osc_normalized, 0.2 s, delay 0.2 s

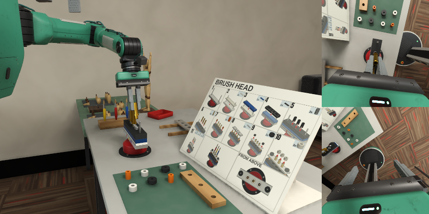R 395 -151 454, 0 0 -100, 0 -100 0, 110. L 453 266 173, 11 -25 -96, -92 -38 0, 13. Base. Camera 574 -591 381, -4 97 -24, 100 4 -1

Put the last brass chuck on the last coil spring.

[0.002, -0.002, -0.001, 0.000, 0.000, 0.000, -1.00, 0.002, -0.003, -0.007, -0.003, 0.003, 0.000, 1.00, 0.000, 0.000, 0.000]
